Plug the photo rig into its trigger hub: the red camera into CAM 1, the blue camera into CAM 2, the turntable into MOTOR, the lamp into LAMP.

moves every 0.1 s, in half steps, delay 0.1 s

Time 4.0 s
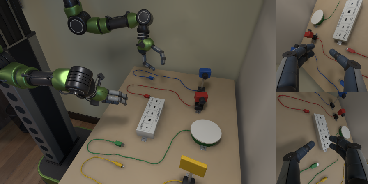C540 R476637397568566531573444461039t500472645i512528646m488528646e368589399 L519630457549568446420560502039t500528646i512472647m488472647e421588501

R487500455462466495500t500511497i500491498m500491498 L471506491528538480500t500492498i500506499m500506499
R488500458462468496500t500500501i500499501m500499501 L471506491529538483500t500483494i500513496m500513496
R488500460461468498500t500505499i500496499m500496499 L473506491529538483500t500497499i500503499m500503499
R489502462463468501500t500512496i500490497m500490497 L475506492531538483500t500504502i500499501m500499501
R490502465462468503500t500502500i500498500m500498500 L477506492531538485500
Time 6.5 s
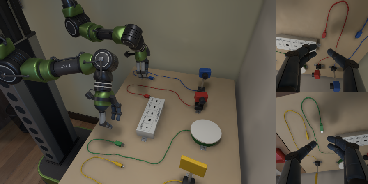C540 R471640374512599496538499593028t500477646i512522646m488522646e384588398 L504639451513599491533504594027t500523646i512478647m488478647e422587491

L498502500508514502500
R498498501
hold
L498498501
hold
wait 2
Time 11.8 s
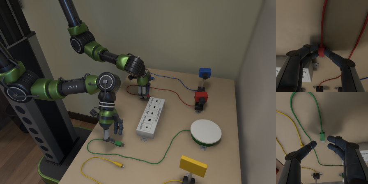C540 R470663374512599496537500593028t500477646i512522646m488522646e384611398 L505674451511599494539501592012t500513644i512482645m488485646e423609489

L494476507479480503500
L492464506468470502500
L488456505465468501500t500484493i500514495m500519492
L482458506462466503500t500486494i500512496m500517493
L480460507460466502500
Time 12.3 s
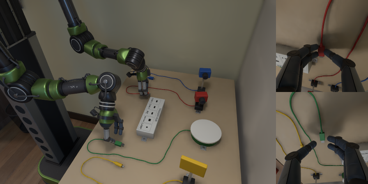C540 R470663374512599496537500593028t500477646i512522646m488522646e384611398 L504669451512597480524517596012t500513644i512483646m488485646e421610492

L478464507460466504500
L478466507460466504500
L476468506460468504500
L474472506459468506500
L472474505459468506500
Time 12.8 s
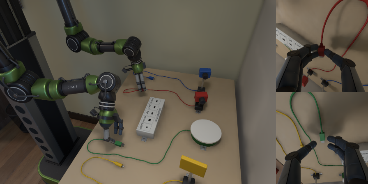C540 R470663374512599496537500593028t500477646i512522646m488522646e384611398 L500661452518588457501544590012t500513644i512483646m488485646e413612498

L472476503459468508500
L472480503461468509500
L475482502460470511500
L477484500460470511500
L477484500460470512500
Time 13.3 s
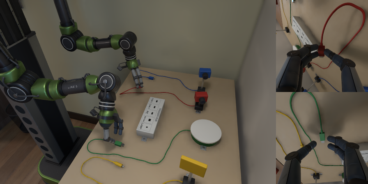C540 R470663374512599496537500593028t500477646i512522646m488522646e384611398 L495657452525575438479566572012t500513644i512483646m488485646e404612503

L478486498460468512500
L480488497460468512500
L483490496459468514500
L485490494461468515500
L489492493461468515500
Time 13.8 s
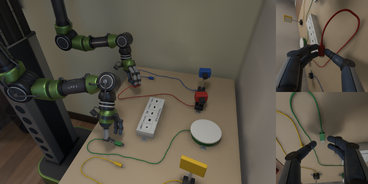C540 R470663374512599496537500593028t500477646i512522646m488522646e384611398 L491654451535558426459580544012t500513644i512483646m488485646e396612505

L492494492461468515500
L494496490463468517500
L499496489463468517500
L501498488463468517500
L504498484463468517500
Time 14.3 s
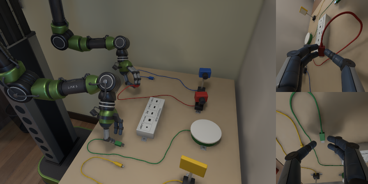C540 R470663374512599496537500593028t500477646i512522646m488522646e384611398 L491653449547542422444582511012t500513644i512483646m488485646e390611506

L508498484463468515500
L511500482463466515500
L513502483463466517500
L517502482465466518500
L520502478465466518500
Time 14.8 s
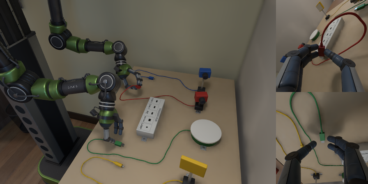C540 R470663374512599496537500593028t500477646i512522646m488522646e384611398 L493653445561528426436573476012t500513644i512483646m488485646e387610506

L522504477465466516500t500486494i500513495m500518492
L525504475465466516500
L529506476465464516500t500484493i500515494m500520491
L531508475465464516500t500486494i500513495m500517492
L531508475466464514500t500484493i500514495m500519491
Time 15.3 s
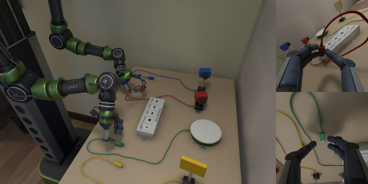C540 R470663374512599496537500593028t500477646i512522646m488522646e384611398 L499653440575519437439556444012t500514644i512483645m488485646e387611508

L533508475466464514500t500481491i500516493m500521490
L534510473466464514500t500478489i500518492m500523489
L535510474466464514500
L535512474464464513500t500481491i500516494m500521490
L535514474464464513500t500479490i500518493m500523489
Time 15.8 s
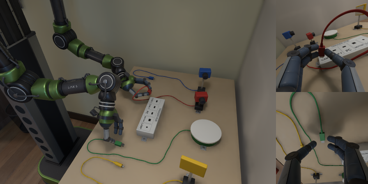C540 R470663374512599496537500593028t500477646i512522646m488522646e384611398 L507655435588513454452533419012t500514644i512484645m488486646e392611508

L535516474466464512500t500484493i500513495m500519491
L531516477470466511500t500486495i500512496m500517493
L525516482475472510500t500483492m500514494
L515512489482480508500
hold
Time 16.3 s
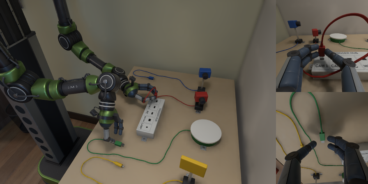C540 R470663374512599496537500593028t500477646i512522646m488522646e384611398 L514658431595512473471511405012t500514644i512483645m488485646e400612506

L502502499
hold
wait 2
L498500500
L498504501500502498500
L498510501499502496500
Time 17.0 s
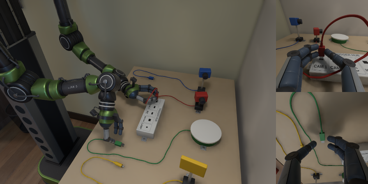C540 R470663374512599496537500593028t500477646i512522646m488522646e384611398 L515659431596512475474507404012t500514644i512483645m488485646e402612505

L500514502
L500514502
L500514502500500498500
L498514501
L498516501t500482492i500513495m500516494
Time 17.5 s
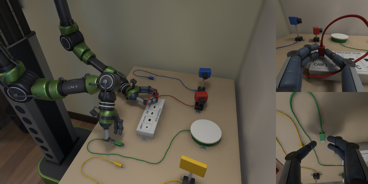C540 R470663374512599496537500593028t500477646i512522646m488522646e384611398 L515661431596510474474508404012t500513644i512483646m488485646e403612504

L498516501t500480490i500515494m500518493
L498516501t500477488i500517493m500520491
Li500518493m500521491
L500516502t500477488
L500516502
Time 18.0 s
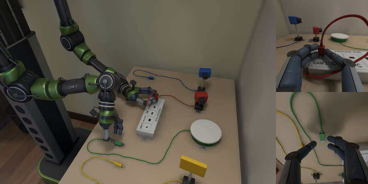C540 R470663374512599496537500593028t500477646i512522646m488522646e384611398 L515663431596509474474508404012t500513644i512483645m488485646e405612503

L500518502
hold
L497514503
L497516503
hold
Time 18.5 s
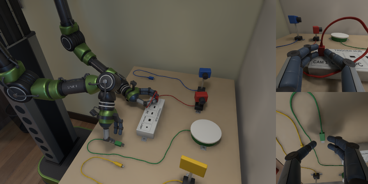C540 R470663374512599496537500593028t500477646i512522646m488522646e384611398 L515664431596509474474508404012t500513644i512483646m488485646e405612503

L498518501
hold
hold
hold
L500502502500500502500
L498502501501500504500
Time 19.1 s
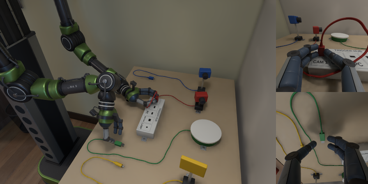C540 R470663375512599496537500593028t500477646i512522646m488522646e384611398 L515664431596508474474508404012t500512644i512483646m488484646e406612502

L498498501
L498496501
hold
hold
Lt500479490i500517494m500520492
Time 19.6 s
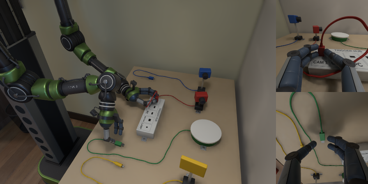C540 R470663374512599496537500593028t500477646i512522646m488522646e384611398 L515663431596510474474508404012t500513644i512483646m488485646e404612503

Lt500484493i500513495m500515494
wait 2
L498496501
hold
Lt500483492i500514495m500517494
Lt500480490i500516494m500519492
Lt500478488i500518493m500521491
Lt500477487i500519492
hold
Lt500477488
hold
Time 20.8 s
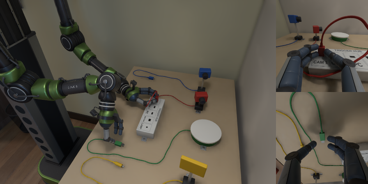C540 R470663374512599496537500593028t500477646i512522646m488522646e384611398 L515663431596511474473508404012t500513644i512483646m488485646e404612503

hold
L498498501
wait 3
Lt500478489i500517493m500520491
Lt500488494i500511496m500512495
Lt500502500i500501500m500501499
Lt500508502i500497501m500495500
Lt500509502i500496501m500494500
Lt500508501m500494500
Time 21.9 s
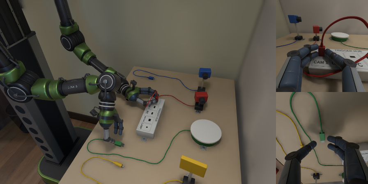C540 R470663374512599496537500593028t500477646i512522646m488522646e384611398 L515663431596510474474508404016t500516644i512482646m488484646e404612503

Lt500503500m500497500
Lm500499500
L492498506502504499500t500499500m500501500
L476492521512512495500
L462488538520522493500
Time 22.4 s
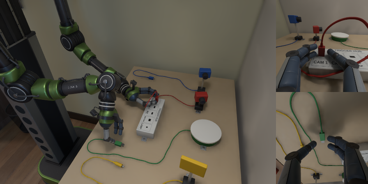C540 R470663374512599496537500593028t500477646i512522646m488522646e384611398 L515663431596510474473508404026t500522645i512479647m488479646e404612503

L453488548529530491500
L452490552533534490500
L454492552536534488500
L458494551536534488500
L462494552536536488500
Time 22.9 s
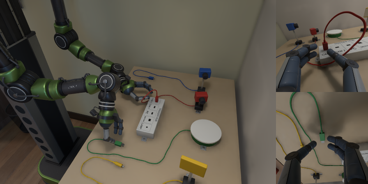C540 R470663374512599496537500593028t500477646i512522646m488522646e384611398 L507661439590511458456527414025t500522645i512479647m488479646e393611508

L466492551536536488500
L470492552536536487500
L472492553536534487500t500501500i500499500m500499500
L474492553534534486500
L479492552534534486500
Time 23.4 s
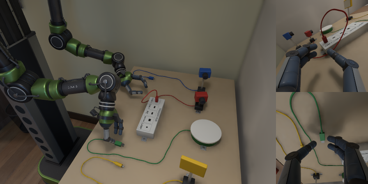C540 R470663374512599496537500593028t500477646i512522646m488522646e384611398 L499660449578517440441551438026t500522645i512479647m488479646e386610506

L483492551534536486500m500499500
L487492550535536484500
L490490549535536484500
L492492548535534482500
L495492546535534482500
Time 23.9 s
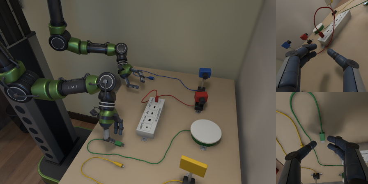C540 R470663374512599496537500593028t500477646i512522646m488522646e384611398 L495659459564526427435569468027t500523645i512478647m488478646e388611503

L499492545535534482500
L503492546535534482500
L503492544535534482500
L505494545535532482500
L508494543535532482500
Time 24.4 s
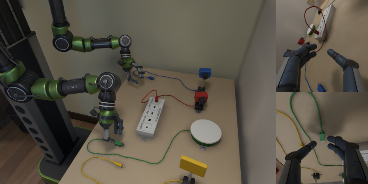C540 R470663374512599496537500593028t500477646i512522646m488522646e384611398 L495658469549538422441580502028t500523645i512478647m488478646e393611502

L510496542537532483500
L512496542537532483500
L514496541537532483500
L515496539537530483500
L518496535539530483500
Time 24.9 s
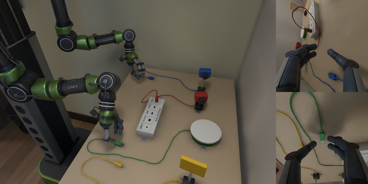C540 R470663374512599496537500593028t500477646i512522646m488522646e384611398 L497658477537553424455582535028t500523645i512478647m488478646e398612502

L518498534539530485500
L519498532540530488500
L521500530540530488500
L522500528542530490500
L524500527542530490500
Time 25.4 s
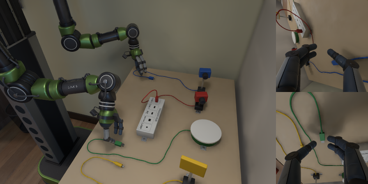C540 R470663374512599496537500593028t500477646i512522646m488522646e384611398 L500658485528570434473572565028t500523645i512478647m488478646e404612503

L523500524541532492500
L523502522541532494500
L524502520540532496500
L522504518540532496500
L523504514540532496500
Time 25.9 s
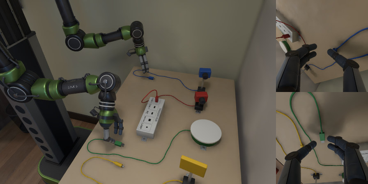C540 R470663374512599496537500593028t500477646i512522646m488522646e384611398 L505659490518585451494551586028t500523645i512478647m488478646e410612503

L522506512540532496500
L520506509540532498500
L519506507540534496500
L516508504538534495500
L515508500536534495500
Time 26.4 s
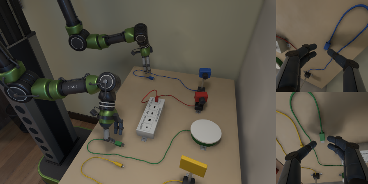C540 R470663374512599496537500593028t500477646i512522646m488522646e384611398 L510661493511596474516525596028t500523645i512478647m488478646e415612502

L513508499533530494500
L509508498526524494500
L504504499518516494500
hold
L498500500
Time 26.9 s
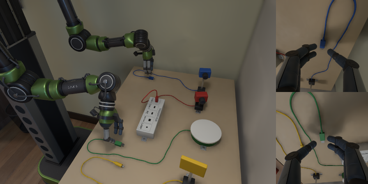C540 R470663374512599496537500593028t500477646i512522646m488522646e384611398 L512662494511599492535503594028t500523645i512478647m488478646e416611501

hold
hold
hold
R502522500 L500522500500502500500
R504544501 L500544498502504500500
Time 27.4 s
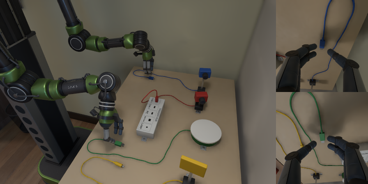C540 R470663374512599496537500593028t500477646i512522646m488522646e384611398 L512663494511599494536501593028t500523645i512478647m488478646e415611501

R504556501 L500556498
R502552500 L500552498502504500500
R500540500 L498540500
R498528500 L498528501
R498514500500500500500 L498516501
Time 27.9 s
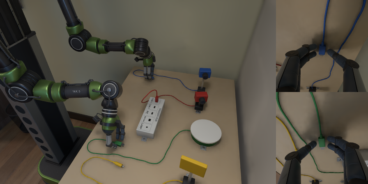C540 R471673375511599496537500593028t500477646i512522646m488522646e385611398 L513673494511599495538501592028t500523645i512478647m488478646e416611500

R498506500
Ri500500501
Rt500504500i500497501m500497501 Lt500496500i500504500m500504500
Rt500505500m500496501 Lt500495500m500505500
Rt500505500i500496501
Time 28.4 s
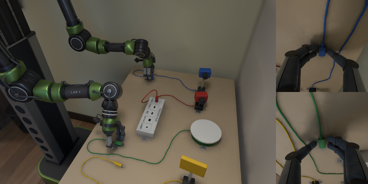C540 R471673375511599496537499593026t500479646i512522646m488521647e386611398 L513673493511599494539501592025t500521645i512478646m488480646e416611500

Rt500505500m500494500 Lt500495500m500505500
Rt500505500i500495500m500494499 Lt500495500i500504500m500505500
Rt500505500m500494500 Lt500495500m500505500
Rt500500499i500495500m500499500 Lt500496499i500503500m500503499
Rt500499499i500495500 Lt500487494i500509497m500511495
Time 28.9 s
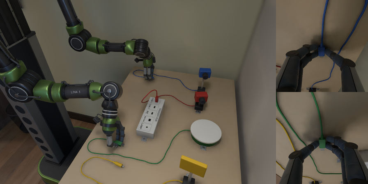C540 R471673375511599496537499593016t500484646i512520647m488516647e386611398 L513673494511599495539501592016t500515646i512481646m488484647e417611500

Rt500499500i500495500 Lt500478488i500516494m500519491
Rm500499499 Lt500476486i500518493m500521490
Ri500495500 Li500518493m500522490
Lt500478489m500523490
Ri500495500 Lt500479489i500519493
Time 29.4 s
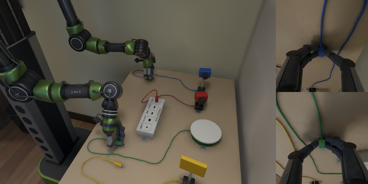C540 R471673375511599496537499593017t500483646i512517647m488516647e386611398 L513674494511599495539501592012t500512643i512482645m488484646e416611500

Rt500506498i500497499m500496499
Rt500516493i500489496m500488496
Rt500525487i500482492m500481491
Rt500526486i500479491m500478490
Rt500524487
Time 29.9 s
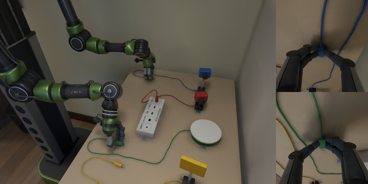C540 R471674375511599496537499593012t500486644i512516646m488515646e386611398 L513674494511599495539501592012t500512643i512482645m488484646e416611500

Rt500523488
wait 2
L496488501490490499500
L494474500479478501500
L490460498468470502500
L485456494464466503500t500484493i500514495m500520491
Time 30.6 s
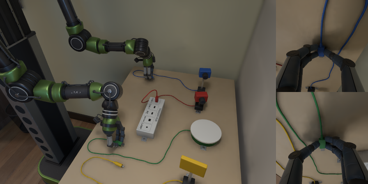C540 R471674375511599496537499593012t500486644i512516646m488515646e386611398 L513672494511599491534505594012t500512643i512482645m488484646e416611501

L480458491460466502500t500486494i500512496m500518492
L478460488460466502500
L475464483460468502500
L472466481460468504500
L469470478460468504500
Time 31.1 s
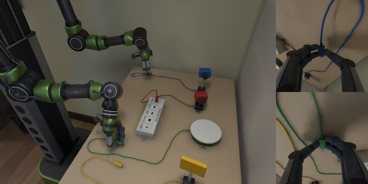C540 R471674375511599496537500593012t500486644i512516646m488515646e386611398 L509664491515593468511531594012t500513644i512482645m488485646e413612502

L467472475459468506500
L466474473459468506500
L467476469459468508500
L468478465459468508500
L467482461458470510500
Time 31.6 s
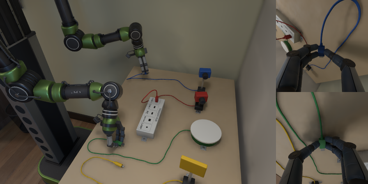C540 R471674375511599496537500593012t500486644i512516646m488515646e386611398 L503659486522582447490556582012t500513644i512482645m488485646e407612503

L467484459460470511500
L468486457460470512500
L470486455460470512500
Rt500522489m500477489 L471488453460468512500
L473490450459468514500
